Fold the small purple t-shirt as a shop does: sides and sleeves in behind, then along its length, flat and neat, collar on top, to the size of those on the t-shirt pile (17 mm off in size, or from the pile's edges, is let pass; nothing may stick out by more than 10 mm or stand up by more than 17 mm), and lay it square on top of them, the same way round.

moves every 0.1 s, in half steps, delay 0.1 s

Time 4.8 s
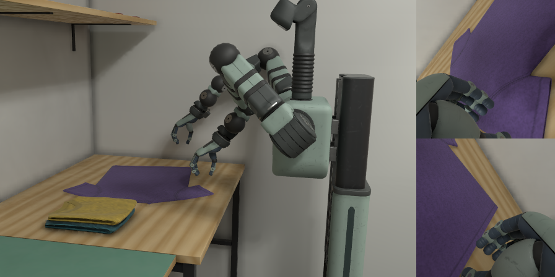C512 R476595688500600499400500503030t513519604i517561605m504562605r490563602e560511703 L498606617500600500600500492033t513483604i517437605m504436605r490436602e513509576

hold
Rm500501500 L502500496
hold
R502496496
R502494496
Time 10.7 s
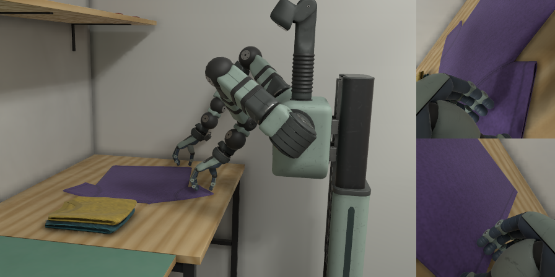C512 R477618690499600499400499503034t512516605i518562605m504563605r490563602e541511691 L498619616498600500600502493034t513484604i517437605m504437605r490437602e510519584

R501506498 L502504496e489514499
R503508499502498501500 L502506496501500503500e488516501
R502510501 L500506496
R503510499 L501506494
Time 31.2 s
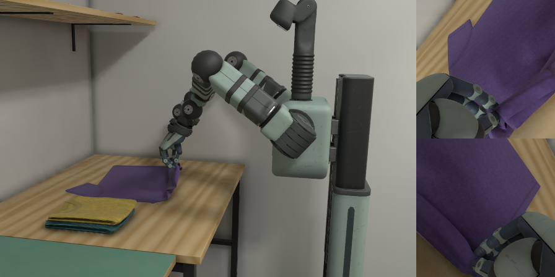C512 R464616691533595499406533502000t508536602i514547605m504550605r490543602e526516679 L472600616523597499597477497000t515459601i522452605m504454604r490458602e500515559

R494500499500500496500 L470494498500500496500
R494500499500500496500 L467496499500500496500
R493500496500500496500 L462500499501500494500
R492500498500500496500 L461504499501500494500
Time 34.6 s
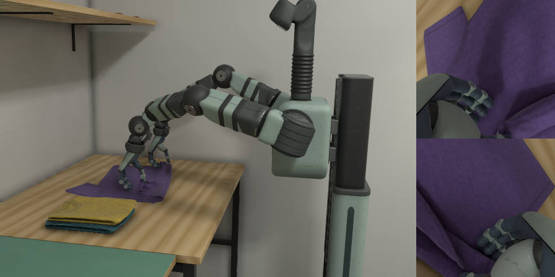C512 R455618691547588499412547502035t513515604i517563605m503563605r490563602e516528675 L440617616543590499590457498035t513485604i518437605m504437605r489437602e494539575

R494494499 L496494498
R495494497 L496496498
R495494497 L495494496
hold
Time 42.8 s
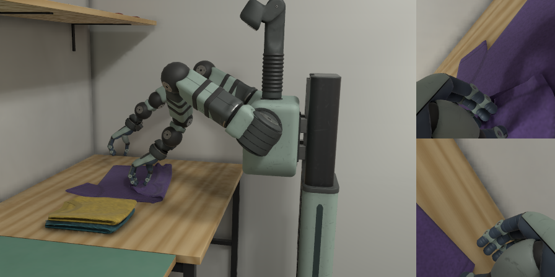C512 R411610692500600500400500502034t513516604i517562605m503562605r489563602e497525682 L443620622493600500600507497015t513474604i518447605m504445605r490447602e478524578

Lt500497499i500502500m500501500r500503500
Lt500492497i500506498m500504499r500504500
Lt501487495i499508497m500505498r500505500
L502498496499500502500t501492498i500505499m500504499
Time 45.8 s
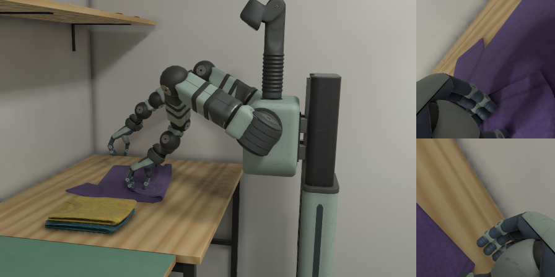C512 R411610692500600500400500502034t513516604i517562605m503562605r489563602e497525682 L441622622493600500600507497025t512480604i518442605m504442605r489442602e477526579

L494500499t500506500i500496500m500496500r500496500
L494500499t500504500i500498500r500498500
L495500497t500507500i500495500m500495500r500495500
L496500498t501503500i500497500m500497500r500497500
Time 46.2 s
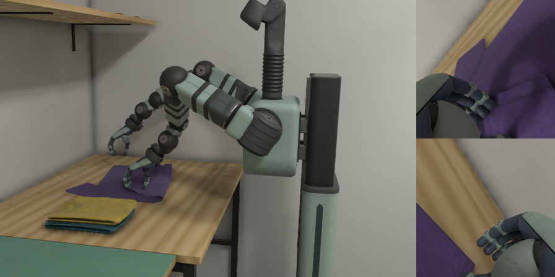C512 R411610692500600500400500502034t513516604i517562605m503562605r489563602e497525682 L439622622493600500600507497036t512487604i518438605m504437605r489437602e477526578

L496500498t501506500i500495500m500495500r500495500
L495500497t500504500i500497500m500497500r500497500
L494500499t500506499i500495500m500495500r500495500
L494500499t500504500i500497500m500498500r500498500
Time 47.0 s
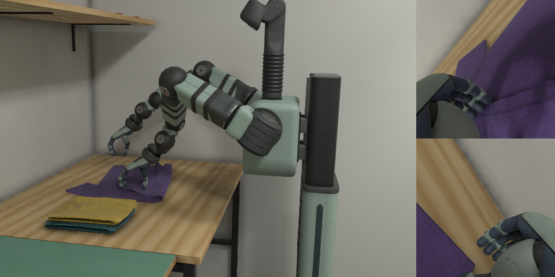C512 R411610692500600500400500502034t513516604i517562605m503562605r489563602e497525682 L437622622493600500600507497054t513496604i518429605m504429605r489428602e476527578

Lt501509500
hold
hold
hold
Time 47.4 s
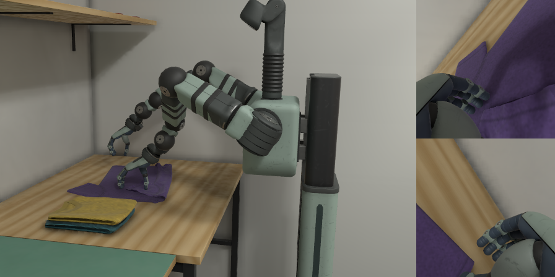C512 R411610692500600500400500502034t513516604i517562605m503562605r489563602e497525682 L437622622493600500600507497069t513504604i518421605m504421605r489421602e476527578

Lt499500500
Lt500499500
Lt500498500
hold
Lt500497500
hold
L499496497t500495500i500502500m500502500r500502500
L497486496t500494501i500503500r500504500
L495476497t500497500i500501500m500501500r500502500
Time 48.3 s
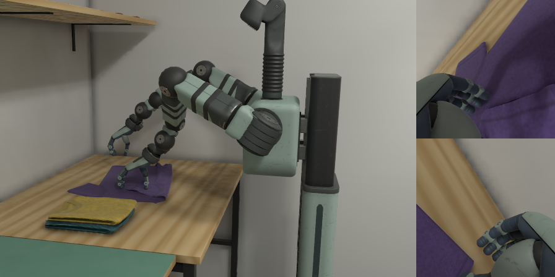C512 R411610692500600500400500502034t513516604i517562605m503562605r489563602e497525682 L437621622493600500600507497065t513500604i518422605m504422605r489422602e476526577

L488470497501500498500t500496500i500501500m500501500r500502500
L482466496t500491500i500505500m500503500r500504500
L472466493501498498500t499497500i500503500m500502500r500501500
L462470491t499497500i500504500m500505500r500503500
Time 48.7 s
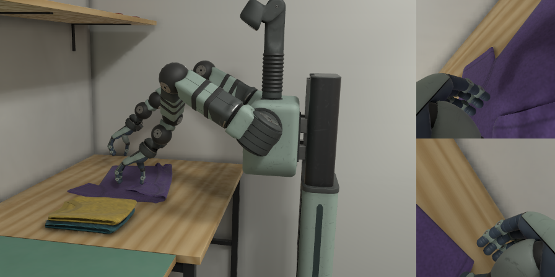C512 R411610692500600500400500502034t513516604i517562605m503562605r489563602e497525682 L434615622494600500600506498056t513494604i518426605m504424605r489426602e477522574

L452474490499498497500t500494500i500503500m500503500
L443478490t500499500i500501500m500501500r500500499
L435484488501498498500t500499500i500502500m500502500r500502500
L430488488t500497500i500503500r500504500
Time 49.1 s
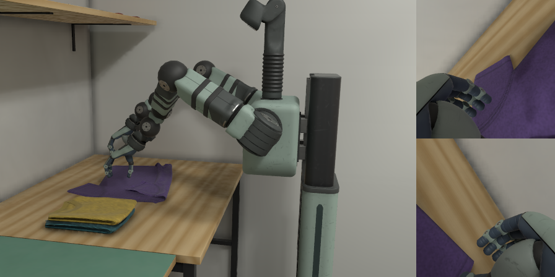C512 R411610692500600500400500502034t513516604i517562605m503562605r489563602e497525682 L422610620496600499600504499049t513490604i518429605m504427605r489427602e475523572

L428492487501500498500t500500501i500501500m500500501r500501500
L430496488501500498500t500497500i500503500m500503500r500503500
L432500489501498498500i500503500m500505500r500504500
L437502492501498498500t500496500i500505500r500505500
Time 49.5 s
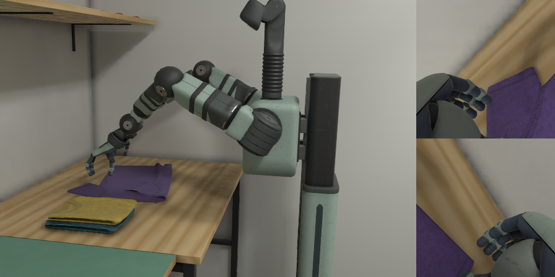C512 R411610692500600500400500502034t513516604i517562605m503562605r489563602e497525682 L405610617498600500600502500044t513488605i518432605m504431605r489431602e473529573

L445506493m500505500r500504500
L453506495501500498500t500493499i500504500m500501500r500504500
L462506497t500501500i500501500r500501500
L472504498t500499500i500502500m500503500r500502500
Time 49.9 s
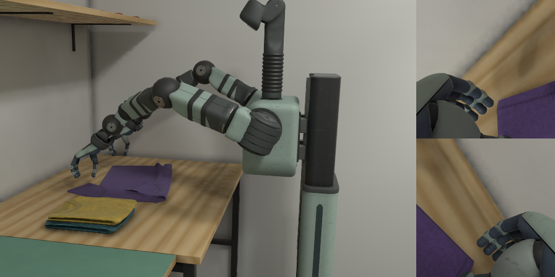C512 R411610692500600500400500502034t513516604i517562605m503562605r489563602e497525682 L395611616500600500600500501036t513484604i518436605m504434605r489435602e471537577

Lt500493499i500504500
L499500497t500501500i500501500m499500500r500501500
Lt500501500m500501500
Lm500501500
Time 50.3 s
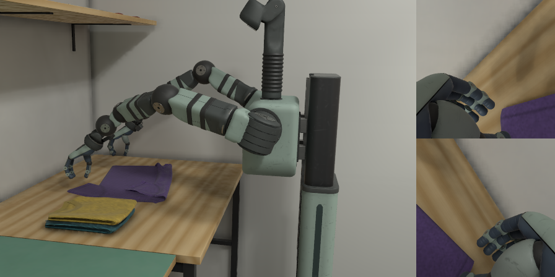C512 R411610692500600500400500502034t513516604i517562605m503562605r489563602e497525682 L392612616500600500600500501032t513482604i518438605m503436605r489437602e471540578

Lt500501500
hold
R501502498 L502502496
R501508498 L502506496
R499514497500498500500 L499510497500498500500
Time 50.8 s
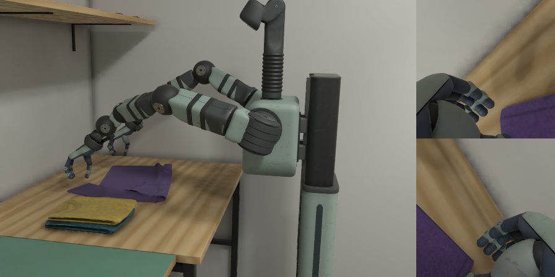C512 R411610692500600500400500502034t513516604i517562605m503562605r489563602e497525682 L392613616500600500600500501034t513484604i518437605m504437605r489437602e471540578

R499516497 L499512497
R498518499500498500500 L501514498
R498518499500496500500 L500516500
R498520499 L498516499
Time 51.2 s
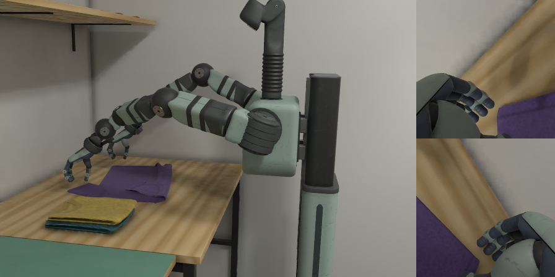C512 R410615692500600500400500500034t513516604i517562605m503562605r489563602e496529683 L391616616500600500600500502034t513484604i518437605m504437605r489437602e470543579

R498522499502498501500 L499516497
R498520499501498503500 L499516497500498500500
R499518497 L501514498
R499516497500498500500 L501514498
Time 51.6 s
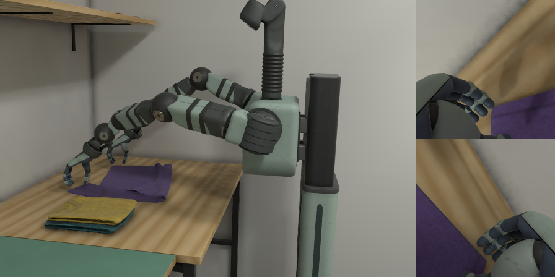C512 R409619692499600500400499498034t513516604i517562605m503562605r489563602e494532683 L390620617500600500600500503034t513484604i518437605m504437605r489437602e470547581

R499514497 L501510498
R501508498500498500500 L502506496
hold
hold
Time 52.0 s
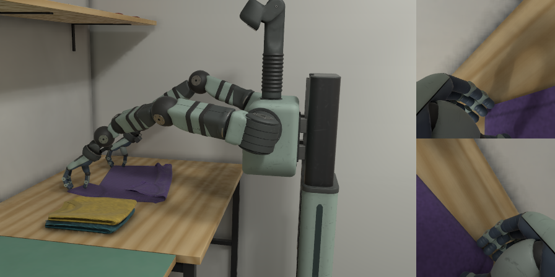C512 R409622692500600500400500497034t513516604i517562605m503562605r489563602e493534683 L390622617500600500600500503034t513484604i518437605m504437605r489437602e470549581

hold
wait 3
R501500498 L504502497
R501504498 L504504497
R502506496 L504506497
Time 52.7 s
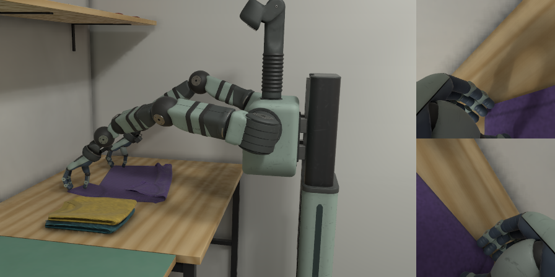C512 R409622692500600500400500497034t513516604i517562605m503562605r489563602e493535683 L390622617500600500600500503034t513484604i518437605m504437605r489437602e470549581

R502504496 L504504497
R504504497 L504504497
R503506499 L504504497
L504506497
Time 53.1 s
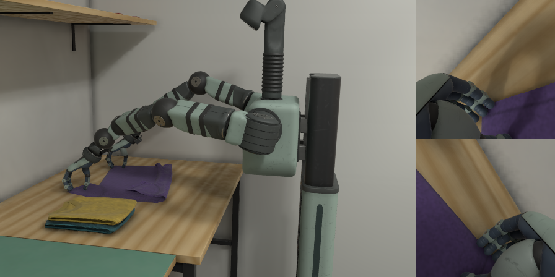C512 R409623692499600500400499497034t512516604i517562605m503562605r489563602e493535683 L390623617500600500600500503034t513484604i518437605m504437605r489437602e470550581

Rt500500501 L502506496
L502508496
hold
L504508497
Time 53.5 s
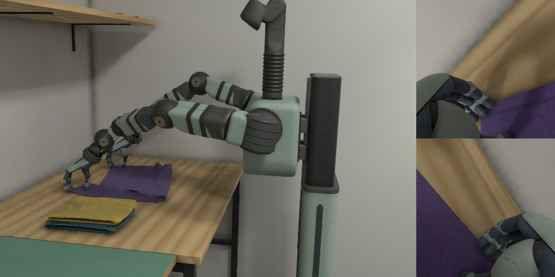C512 R409623692499600500400499497034t513516605i517562605m503562605r489563602e493536683 L390624617499600500600501503034t513484604i518438605m504438605r489437602e470551582

hold
R505508498 L505508498
Rt500501500r500498500 L508508497t500498500i500502500m500502500r500502500
R507508499t501506499i500497500m500498500r500494500 L508508497t500495500i500503500m500501500r500505500
R509506500t501512497i500493499m500496499r500494500 L508508497t501486497i500508498m500504499r500506500
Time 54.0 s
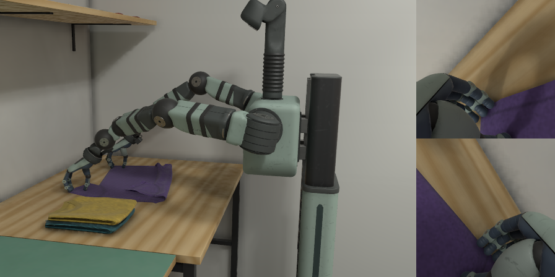C512 R409623692499600500400499497032t512518604i517562605m503562605r489561602e493535683 L390624617499600500600501503031t513482604i518438605m504439605r489438602e470550581

R509506500t502520494i500488497m500494498r500495500 L510508498t502476493i500514497m500507498r500505500
R507506499t503527490i500484495m500491497r500497500 L508508497t503472490i500516496m500509498r500504500
R507504499r500497500 L508504497i499513497m500508498r500504500
R507502499t502514494i500490497m500494499r500497500 L511504496i499509497m500507499r500505500
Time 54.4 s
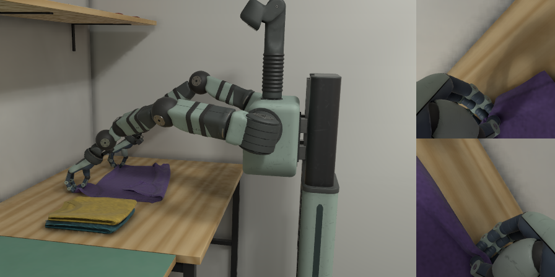C512 R410624692499600500400499497001t514538599i518550603m503554603r490555602e493534684 L391624617499600500600501503000t514461598i518450603m504447603r489444602e470549580

R510502498t501510496m500495500r500496500 L511504496t501492497i499509497r500505500
R510504498t501512495i499489497m500495499 L511506496t501491497i500511497m500504500r500505500
R507506499t501511495m500495499r500497500 L510506498t501492497
R507506499t501513494i499487496m501495499r500497500 L510506498t502489495i500514496m500505499r500504500
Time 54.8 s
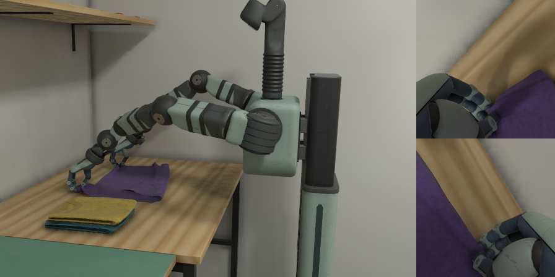C512 R411623692499600500400499497000t514539599i517551604m503551603r490551602e494534684 L392624617499600500600501503000t514460599i517449604m504450603r489450602e470547580

R509508500t502514493i500486495m501494499r500497500 L510508498t502487494i499515495m500506499
R509508500t502515493 Lt502486493i499515494r500503500
Ri500485495m500494498r500498500 L508510497t502485492i499516494m500505498
Rt501516492r500498500 L506508496t502484492i500517494m501506498r500503500
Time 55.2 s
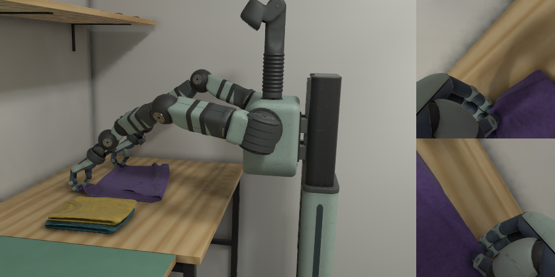C512 R412623692498600500400498497000t515539600i519551604m504549604r490548602e494533684 L393624617499600500600501503000t514460600i517450605m503453603r489454602e470547579

Ri498484494r500498500
Rt501517491i498484494m500493498r500498500 Li499517493
Lt502482491i497517493m500506498r500502500
hold
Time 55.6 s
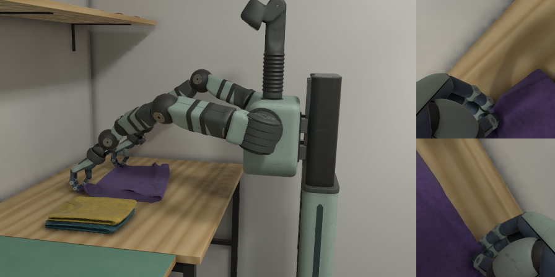C512 R412623692498600500400498497000t514539601i518551605m503548604r490546602e494533684 L393624617499600500600501503000t512460600i515450605m504455604r489456602e470547579

Ri499483493r500499500 Li500518492
Rt502518490m500493497 Lt504482490i503519492m500506497r500501500
hold
Lm501506497
R506508501 L504506495
R507506499501500498500 L506496496500500500500t504481490
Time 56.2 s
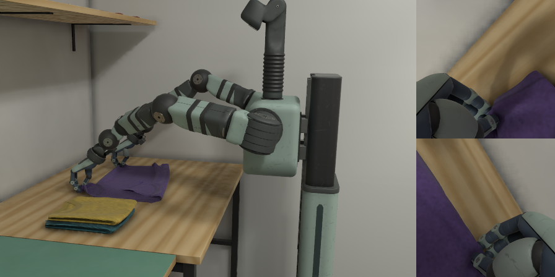C512 R412623692498600500400498497000t514539601i519550605m503548604r490545602e494533684 L393624617499600500600501503000t512460601i514450605m503455604r489457602e470546579

R507502499500500500500 L508486497
R507498499501500503500 L510474498501498503500
R507494499500500504500 L512464497r500501500
R507490499500500504500i498483493 L515464496500500504500m500507497
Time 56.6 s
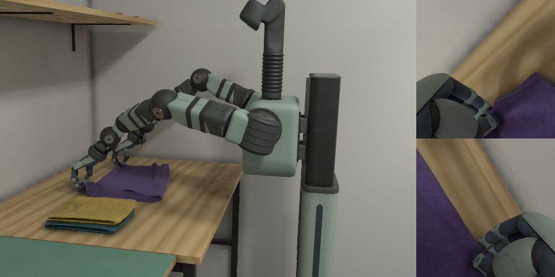C512 R413623692496600500400496497000t514539601i519550605m503548604r490545602e495532685 L395618617497600500600503503000t512460601i514450605m503454604r489458602e470541578

R507488499500500504500r500499500 L515464496i502520492
R505488498500500504500t502519490 L520464496500500504500t504481489
R507490499499500506500i499482493m501493497 L523466498
R507490499501500507500 L526468497500500504500t502482489m501506497r500501500
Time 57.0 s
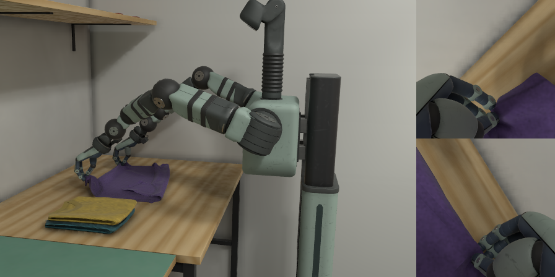C512 R414621692492600499400492497000t513539601i515551605m503548604r490544602e497530686 L399611617494600500600506503000t515458600i524454605m503457604r489458602e472533575

R507488499501500507500 L529468496500500504500
R508488497499500506500t504520489r500499500 L532470498500500504500i493516493
R510490498499500506500i503481492m501492496 L534474499500500504500
R510492498501500507500 L538476499499498506500i495517492
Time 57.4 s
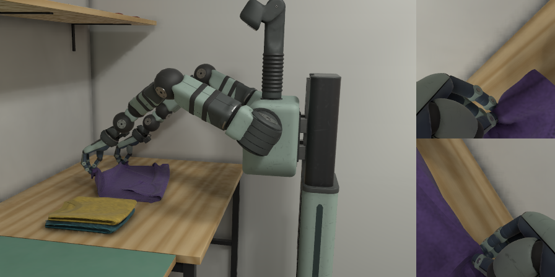C512 R415619692488599499401488497000t512539601i514551605m503548604r490544602e499528687 L404606617491600500600509503000t512457600i517451606m503456604r489459602e474526573

R512492499501500507500 L541480498t504483490i499520491
R512492499499500506500 L544482497500500504500
R510494498499500506500 L544486497499500506500
R510494498501500507500 L544490497499500506500t504482490m501508496r500501500
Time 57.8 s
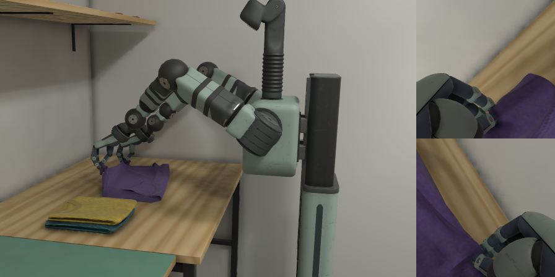C512 R417618692483599499401483497000t513539601i514551605m504548604r490543602e501526689 L413602617486599500599514503000t513457600i520452606m503455605r489459602e477520572

R512496499501500507500 L545494500500500504500
R512496499500500509500 L545498500500500504500
R512496497500500509500 L545502500500500504500i496520491
R514498498499500506500 L543506499500500504500m501508496
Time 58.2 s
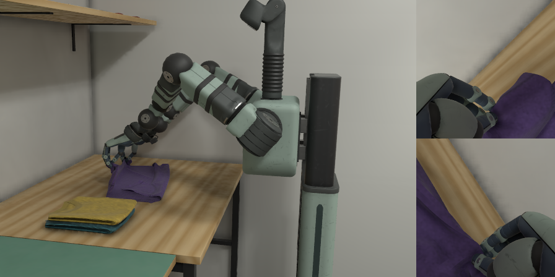C512 R419617692477597499403477497000t513539601i514551605m504548604r490543602e502525691 L423601617482598500598518503000t513457600i519451606m503455605r489460602e480516572

R512498499499500506500 L541510498499500506500
R512500499501500507500 L540514500499500506500
R512500499501500507500 L538516501500498504500i497521490
R510500498499500506500 L534518499500498504500
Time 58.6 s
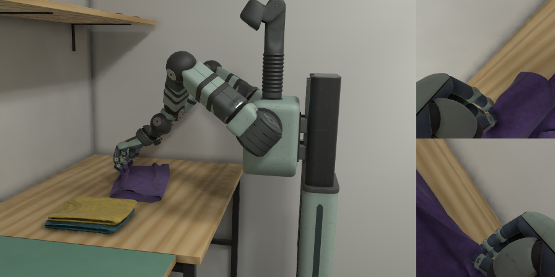C512 R421617693472596499404472497000t513539601i514551605m504548604r490543602e504525693 L430604618479598499598521503000t513457600i519451606m502456605r489460602e482515576

R510502498499500506500 L530520497500500504500
R510504498500500504500 L528524498500500504500e496518518
R510502498500500504500 L523526498500500504500t503482489i496521491
R508502497499500506500 L521526499500500504500
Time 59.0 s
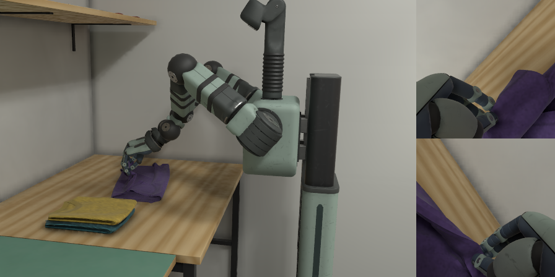C512 R422618693469595499405469497000t513539601i514551605m504548604r490543602e505525694 L436609618475597499597525503000t513457600i520451606m502456605r489460602e482518580

R507502499499500506500 L519524498500500504500r500501500
R507502499502500505500 L516524499500500504500i498522490
R507502499 L512524499m502508496
R505502498500500504500 L510524498499500502500
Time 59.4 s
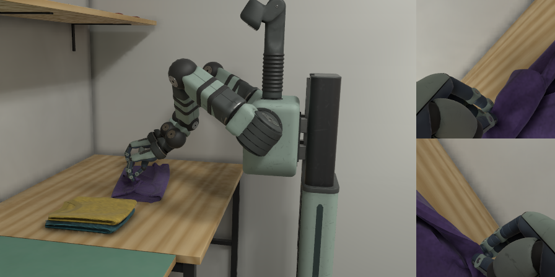C512 R423619693465594499406465497000t513539601i514551605m504548604r490543602e505526696 L439614618473596499596527503000t512457601i518451607m502456605r489461603e483522584

R505502498 L506518496501500503500
L505510498
L504502497499500502500
hold
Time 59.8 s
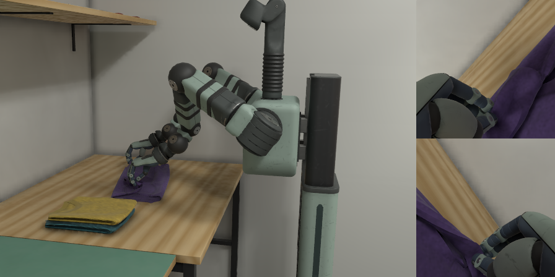C512 R424619693464593499407464497000t513539601i514551605m504548604r490543602e505527696 L440617618472596499596529503000t512457601i518451607m503456605r489461602e483524586

L501498498500500500500
hold
hold
R505500498499500502500 L502500496
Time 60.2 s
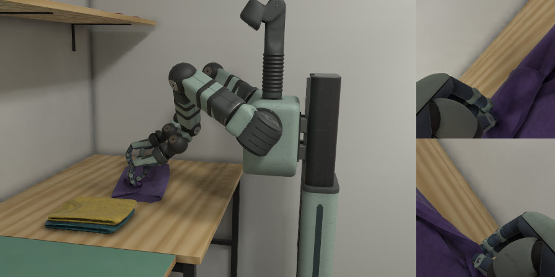C512 R424619693464593499407464497000t513539601i514551605m504548604r490543602e505527696 L440617618472596499596528503000t512457601i518451607m503456605r489461602e483524586

R507500499 L504502497501500503500
R509500500501500503500 L504504497
R510498498 L505504498501500503500
R510500498501500503500 L504504497500500504500
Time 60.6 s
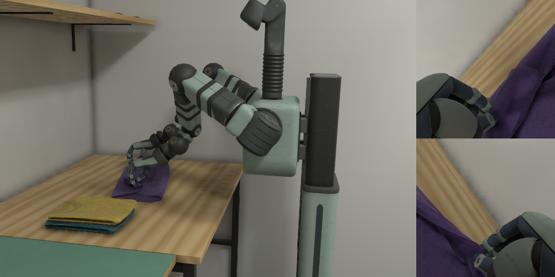C512 R425620693463593499407463497000t513539601i514551605m504548604r490543602e506527697 L440618618470595500595530503000t512457601i518451607m503456605r489461602e483525587

R508500497500500504500 L504504497
R507500499 L503504499
R507498499 L503502499499500502500
hold
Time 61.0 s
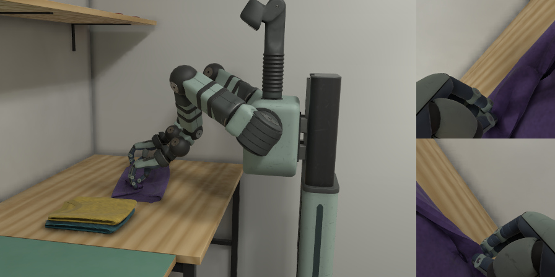C512 R426620693461592499408461497000t513539601i514551605m504548604r490543602e507528698 L440619618468595499595532503000t512457601i518451607m503456605r489461602e483526589

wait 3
L503500499
L502500501
hold
hold
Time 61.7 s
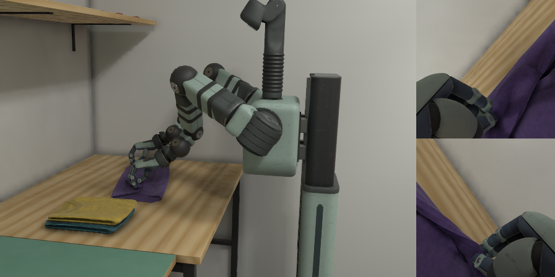C512 R427620693461592499408461497000t513539601i514551605m504548604r490543602e507527698 L440619618468595499595532503000t512457601i518451607m503456605r489461602e483526589

R505498498 L505498498e492506494
R508496497t503514493i503484494m500495498r500503500 L508496497t503487493i498517492m501504497r500497500e490506493
R510494498t501498500i503495498m500504500r500507500 L510494498t501505501i499503498m500494500r499486502e495502496
R510492498t500481503i502509500m500510500r500516500 L510494498t500523504i500488500m500487500r499477502
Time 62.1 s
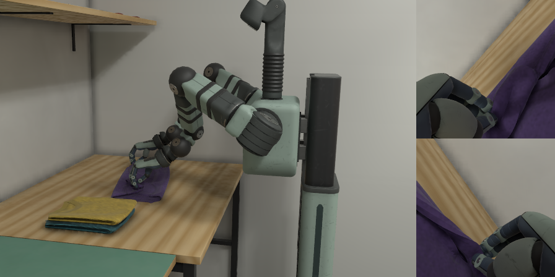C512 R428619693461592499408461497000t514539601i516551605m503549605r490546602e507527699 L441618618468595499595532503000t512456600i518450606m503455605r489457603e482527588

R512494499t499477504i501512500m500514501 L510494498t500528504i500487499m500482501r500483500
R512494499t499477502i501514500m500512500r500509500 L510494498t500528503i500487498m501483500
R510494498t499489501i501507500r500507500 L510496498t500513501i500494499m501492500r501495498
R509494500t499497500i500502500m500502500 L510496498t500504500m500498500
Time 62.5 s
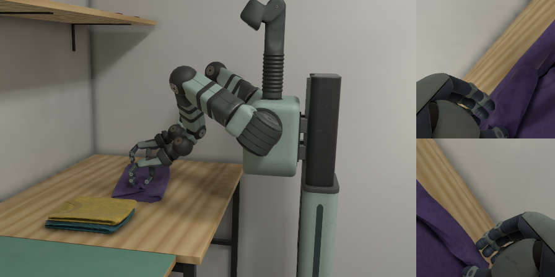C512 R430619693461592499408461497033t513517604i517562605m503562605r490559602e509526699 L443617618468595499595532503033t513483604i518438605m503437605r489440603e483526589

R509494500t500501500 L512496499
R510494498i500499500 L512494499i500501500e493506496
R510494498 L510494498t500499500
R510496498 L508496497
